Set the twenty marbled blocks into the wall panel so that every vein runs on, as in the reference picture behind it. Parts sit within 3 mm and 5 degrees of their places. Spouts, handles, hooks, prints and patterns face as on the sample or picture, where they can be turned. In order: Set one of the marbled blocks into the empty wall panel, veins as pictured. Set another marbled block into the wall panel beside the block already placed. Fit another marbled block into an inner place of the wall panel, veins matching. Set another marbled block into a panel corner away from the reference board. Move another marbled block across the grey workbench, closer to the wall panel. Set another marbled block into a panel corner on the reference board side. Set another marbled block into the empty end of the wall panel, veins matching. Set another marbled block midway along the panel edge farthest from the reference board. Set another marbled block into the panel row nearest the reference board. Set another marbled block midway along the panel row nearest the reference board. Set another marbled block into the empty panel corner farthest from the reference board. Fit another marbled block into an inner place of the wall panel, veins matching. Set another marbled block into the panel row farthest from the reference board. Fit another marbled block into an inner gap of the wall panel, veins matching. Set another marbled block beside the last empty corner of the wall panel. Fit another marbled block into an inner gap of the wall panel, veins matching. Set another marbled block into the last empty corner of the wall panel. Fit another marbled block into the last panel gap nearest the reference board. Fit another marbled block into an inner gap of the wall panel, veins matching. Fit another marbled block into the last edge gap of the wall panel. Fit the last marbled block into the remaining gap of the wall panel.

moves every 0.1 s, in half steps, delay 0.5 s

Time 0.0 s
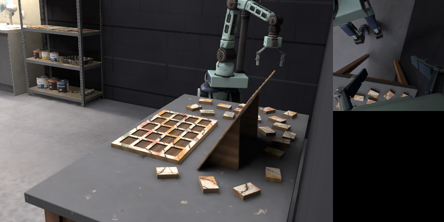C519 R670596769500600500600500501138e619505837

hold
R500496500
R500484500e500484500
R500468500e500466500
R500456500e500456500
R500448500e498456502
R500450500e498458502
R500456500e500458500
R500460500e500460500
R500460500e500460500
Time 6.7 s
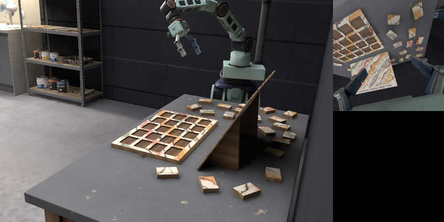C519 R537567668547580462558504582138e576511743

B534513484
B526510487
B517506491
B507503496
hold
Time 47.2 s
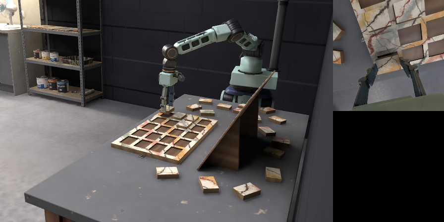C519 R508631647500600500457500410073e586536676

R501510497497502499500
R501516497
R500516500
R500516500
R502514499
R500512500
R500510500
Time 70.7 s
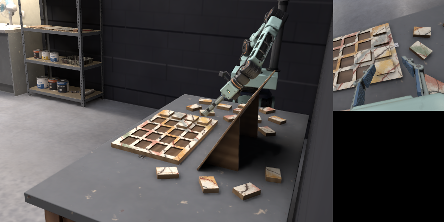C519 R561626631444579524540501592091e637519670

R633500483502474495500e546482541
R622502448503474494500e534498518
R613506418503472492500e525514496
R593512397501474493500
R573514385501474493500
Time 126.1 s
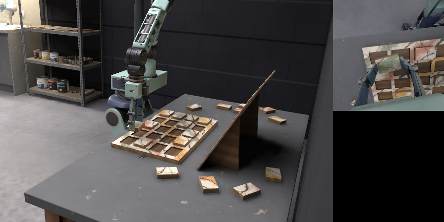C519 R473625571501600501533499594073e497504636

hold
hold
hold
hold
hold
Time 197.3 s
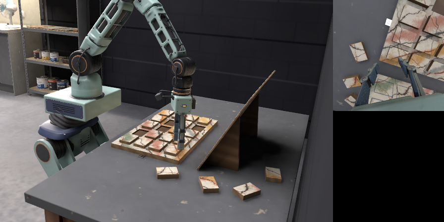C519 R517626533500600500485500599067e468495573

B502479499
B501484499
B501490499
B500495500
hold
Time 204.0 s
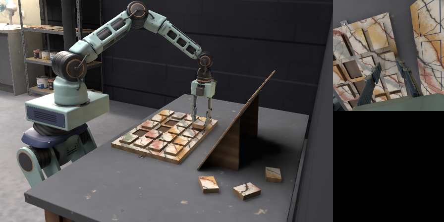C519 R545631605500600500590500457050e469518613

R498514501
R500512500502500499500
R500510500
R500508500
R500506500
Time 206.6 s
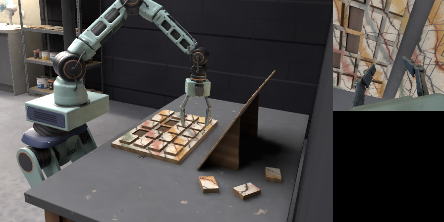C519 R535623576500600502599500517091e466503594

R485500367500424500500
R493502367500426500500
R501506368500428500500
R514512369500440500500
R528522376499454498500
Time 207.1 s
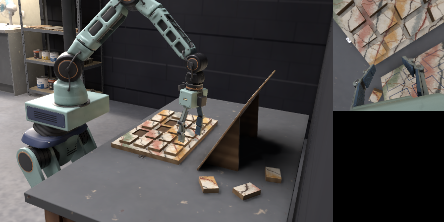C519 R529623544499600501569500572091e468499571

R548528403499472498500e538566440
R559532432499486498500e541572458
R551530468
R533524488
R517514500
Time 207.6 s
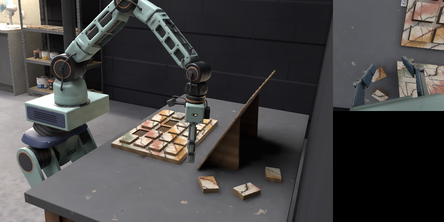C519 R527624508499600501508500600091e470505547

R507508503499500498500
R501502502
hold
hold
R504508502
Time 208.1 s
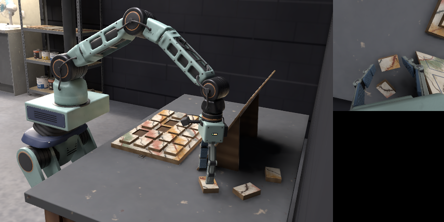C519 R539631488499600501489499599091e479521535

R507518503
R507528503
R506530501
R503524500
R503516500
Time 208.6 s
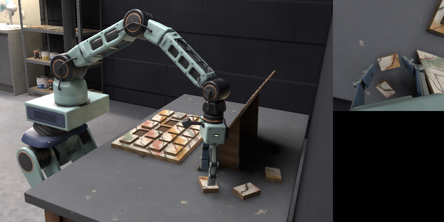C519 R540633488500600500489500599091e479522536

R500506500
R500502500499500498477
hold
R500500500
hold
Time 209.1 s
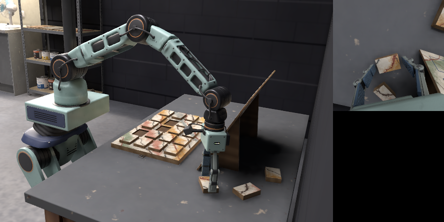C519 R542639489500600500489500599091e481526535

hold
hold
hold
R500494500
R500488500
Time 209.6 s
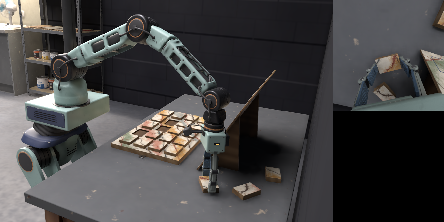C519 R542640489501600500489501599074e481526535

R500474500
R496462501
R483458507
R466464517
R446472542501502502500
R431478565501506502500
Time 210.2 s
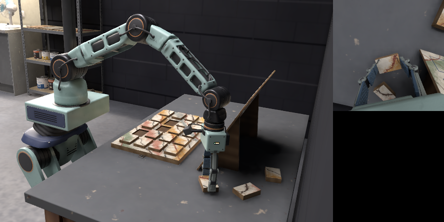C519 R542639489500600500489500599073e481525535

R429486593500510500500
R436494613501514502500
R447498625501518502500e468452575
R458500629502520503500e472460577
R467498632501520502500
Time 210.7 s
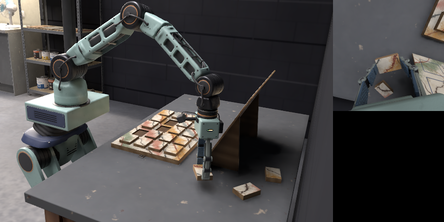C519 R535629493501600500490500599073e475514539

R473500633501520502500
R476500634501520502500
R479500634501520502500
R481498635501520502500
R480500636501520502500
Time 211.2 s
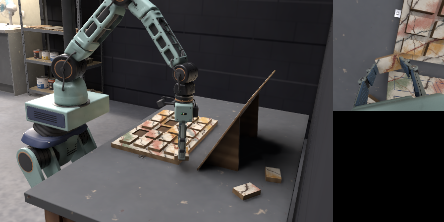C519 R520628519501600499502501600073e465497557

R480500636503522500500
R477502632502522499500
R476504621502520499500
R476508606502516499500
R480512578503512500500
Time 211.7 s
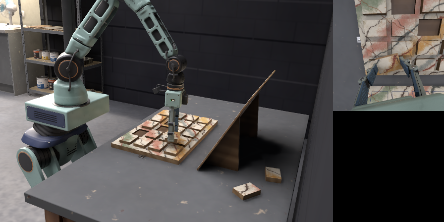C519 R512628556500600499521501598073e457491576

R488514551501508502500
R495512524
R499510508
hold
R500502500
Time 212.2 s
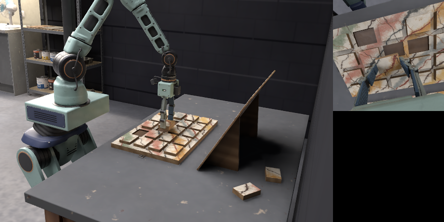C519 R505629593500600499540500592073e450491592

hold
hold
hold
hold
hold
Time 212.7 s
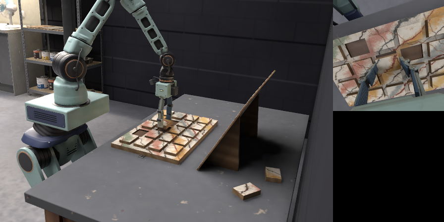C519 R503631600500600500543500590073e451492595

R497506500
R493510500e499502508
R492514499
R494514499499502498500
R499514498
R499512498
R500512500
R500512500
R500508500
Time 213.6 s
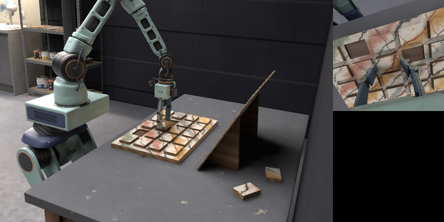C519 R502633600500600500543500590073e451493596

R500506500
hold
hold
R500504500500500500510
R500502500500500500505
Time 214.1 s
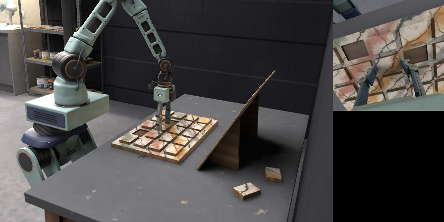C519 R502637600500600499544500590073e453495597

R500498500
R498486501
R500450500
R500416497500500500485
R501408487501506502500
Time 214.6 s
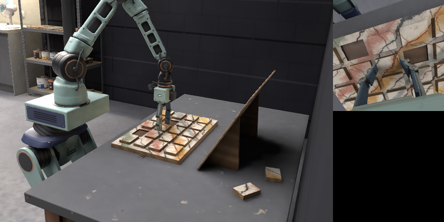C519 R502637600500600499544501590076e453495597

R501420474502514503500
R506442444505530506500
R509458414508546511500
R514476386511562515500
R518490371513570515500
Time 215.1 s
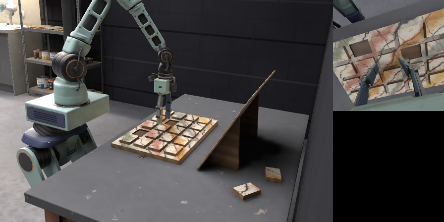C519 R502627600500600500544500590073e446490595

R522498363517574513500e558520461
R526500362519574509500e564526456
R531502366519572506500
R537502367518574504500
R543502368518574501500
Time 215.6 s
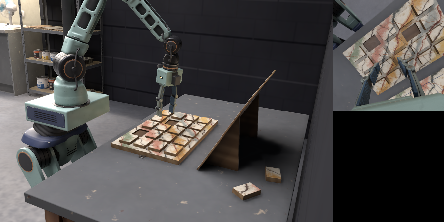C519 R504612578493599509576500565064e443485584

R546500370518572497500
R555500371518574494500
R562500374519574491500
R569502381516572488500
R579502384514572485500e523544436
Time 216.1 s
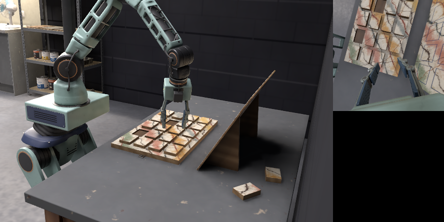C519 R514612542499595531600501500064e460493570

R589504391511566485500e523548446
R596510398508554487500e525554450
R609526409505538489500e534574448
R615544424501522492500e537596446
R611560449499510496500e535608450
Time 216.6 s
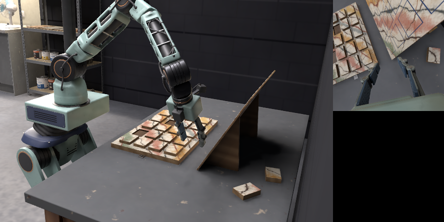C519 R528612510526589538582501443064e471505548

R599568470e528608457
R571562488e520584473
R543552498
R521530502
R510516503
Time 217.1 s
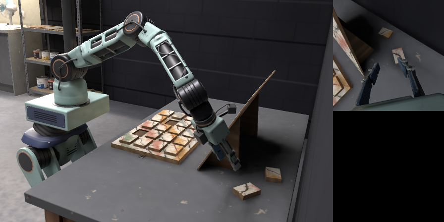C519 R557619482548582530550502414064e479525532

R504504502
R502502503499500498500
hold
hold
hold
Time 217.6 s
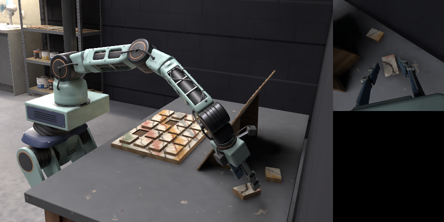C519 R570632479549582529550501413064e484546524

R501508502
R503516500
R504526502
R503530500
R501524502
R500514500
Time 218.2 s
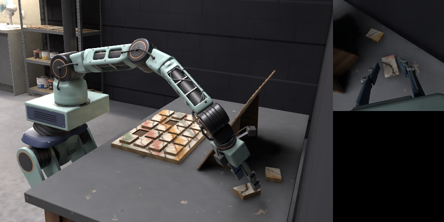C519 R571632480550582528550500413064e484546524

R500508500
hold
hold
R500500500500500500481
hold
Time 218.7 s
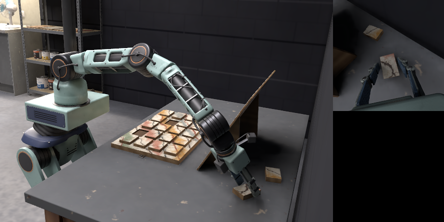C519 R571638480550582528550500413064e485550523

hold
hold
hold
hold
R500498500
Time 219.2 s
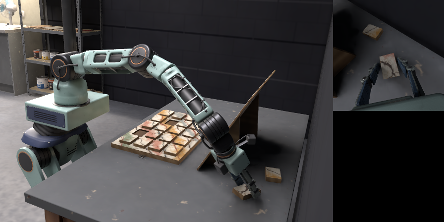C519 R572639480550582528550500413061e485550523

R500492500
R500482500
R498468501
R496456501
R484454502
R465464503
